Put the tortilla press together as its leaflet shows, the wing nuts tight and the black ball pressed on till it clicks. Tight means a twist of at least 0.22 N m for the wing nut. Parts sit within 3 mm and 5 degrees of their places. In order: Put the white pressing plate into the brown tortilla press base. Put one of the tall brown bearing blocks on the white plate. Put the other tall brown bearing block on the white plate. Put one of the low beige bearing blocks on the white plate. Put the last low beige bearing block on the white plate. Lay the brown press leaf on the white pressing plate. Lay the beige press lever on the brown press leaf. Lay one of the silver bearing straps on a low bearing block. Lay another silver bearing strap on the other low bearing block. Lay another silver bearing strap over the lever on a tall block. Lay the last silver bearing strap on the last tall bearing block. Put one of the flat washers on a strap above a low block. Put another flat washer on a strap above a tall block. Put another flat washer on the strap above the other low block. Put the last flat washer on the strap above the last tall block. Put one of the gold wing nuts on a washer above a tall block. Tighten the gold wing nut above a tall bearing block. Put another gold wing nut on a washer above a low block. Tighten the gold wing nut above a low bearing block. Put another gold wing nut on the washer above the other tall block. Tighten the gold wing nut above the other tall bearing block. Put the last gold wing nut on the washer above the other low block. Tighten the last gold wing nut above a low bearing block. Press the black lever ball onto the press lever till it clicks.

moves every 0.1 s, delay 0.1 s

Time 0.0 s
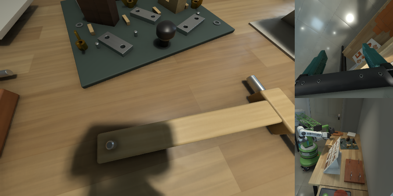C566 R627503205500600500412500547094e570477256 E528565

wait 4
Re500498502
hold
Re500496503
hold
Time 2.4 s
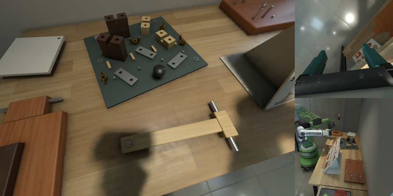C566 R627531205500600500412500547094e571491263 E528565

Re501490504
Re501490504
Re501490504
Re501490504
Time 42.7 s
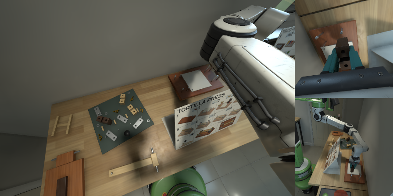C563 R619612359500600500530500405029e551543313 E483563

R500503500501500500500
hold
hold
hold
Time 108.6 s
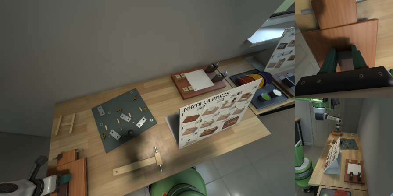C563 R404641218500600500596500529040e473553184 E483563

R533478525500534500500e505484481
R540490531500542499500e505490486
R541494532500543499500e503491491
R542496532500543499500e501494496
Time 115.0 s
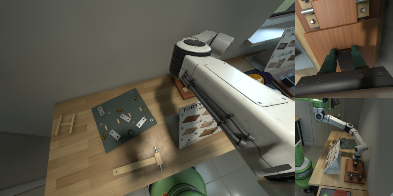C563 R588635361501600500470500595040e529553307 E483563

R500502500
R500502500
R501502499
R501502499
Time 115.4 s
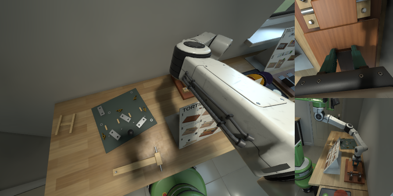C563 R588637360501600500470500595040e530554307 E483563

R500502500
R500501500
R500501500
R500500500
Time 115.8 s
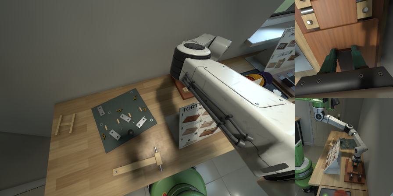C563 R588639360501600500470500595040e530555307 E483563

hold
hold
R500501499499500500510
R500501499499500500508
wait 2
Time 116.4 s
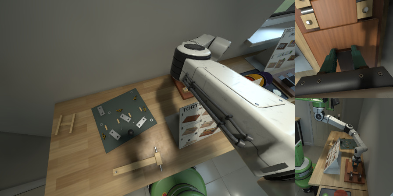C563 R588639361501600500470500595040e531555307 E483563

hold
R500500500
hold
hold
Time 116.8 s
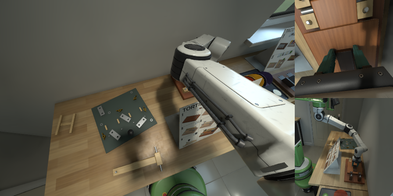C563 R588639361501600500470501595048e531555307 E483563

hold
R500490499e497491502
R498481498500499500494
R488476492501493500500
R476478483500485500500
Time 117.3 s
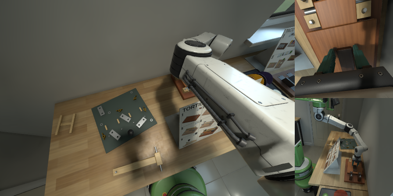C563 R588636360501600500469501595048e529552307 E483563

R464486475500477500500
R458496469499473500500e451497478
R455502467499471500500e452499474
R454502467500470500500e453500470
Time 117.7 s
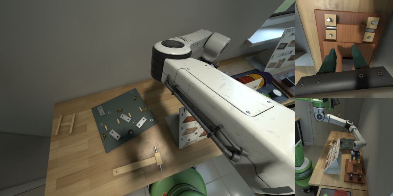C563 R575630351501600500443500582042e512549301 E483563

R454502467500470500500e454500466
R453503467499471500500
R454502467499471500500
R454502466499471500500
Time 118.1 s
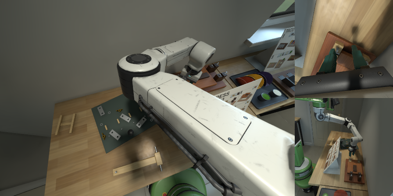C563 R555631337501600501414500551042e492550287 E483563

R454502467499471500500e466500457
R454502467499471500500e469499455
R455502467500470500500e471498452
R455502467500470500500e475501449
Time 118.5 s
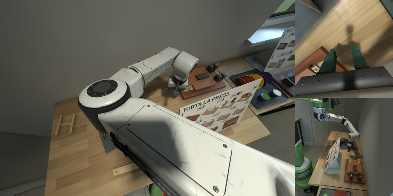C563 R536632323501600501401501510042e477550268 E483563

R455502466499471501500e478501448
R457502463499470500500e482501446
R461502460499469500500
R465502456500469500500
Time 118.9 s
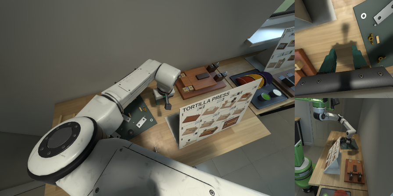C563 R517633308500600501406501467042e468551245 E483563

R471502452500468500500
R477502449500468500500
R484502447499469500500e502500438
R489502446499469500500e507500439
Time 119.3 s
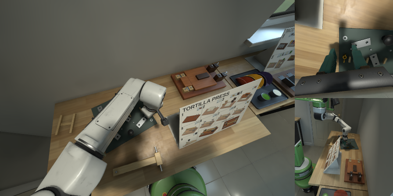C563 R504634289500600501431501428042e465552219 E483563

R494502444499470500500e512500438
R496502444499471500500
R497502444500471500500
R497502444500471500500
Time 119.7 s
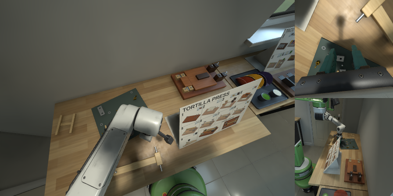C563 R501635265500600500469500405042e470552192 E483563

R498501445499472500500
R498501449499473500500e535491445
R498503457500477500500
R498506466500483500500
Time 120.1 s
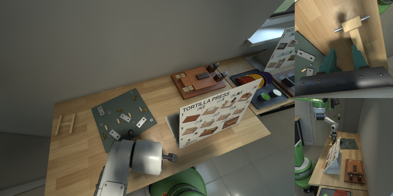C563 R500635242500600500510500400042e484551165 E483563

R499509481499491500500
R500510492
R500507499500499500500
hold
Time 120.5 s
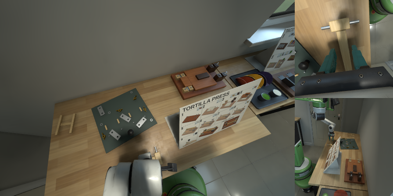C563 R499639233500600500526500403042e492550156 E483563

hold
hold
hold
R500506501
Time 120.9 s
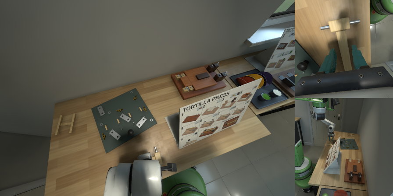C563 R499640233500600500526500404042e493551156 E483563

R500513502500501500500
R500519502
R500521501500501500500
R500520500
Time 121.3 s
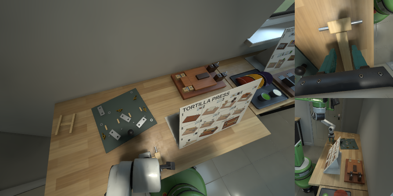C563 R499646234500600500526500403042e493554157 E483563

R500518500
R500513500
R500509500
R500505500
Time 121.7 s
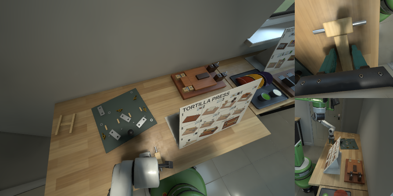C563 R499652234500600500525500403042e494558158 E483563

R500502500
hold
R500499500500500500476
hold
hold
